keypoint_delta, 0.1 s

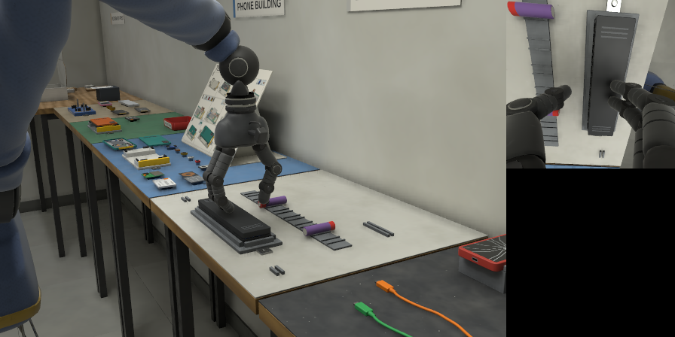R -29 342 1068, 0 100 0, -90 0 -44, 63, tips 0 -44 177, 15 42 178, -15 42 178. Base. Camera 402, -1 25 97, 100 3 0

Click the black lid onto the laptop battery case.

R510504506501501500501501500t500500500i500500500m500500500 B500500500
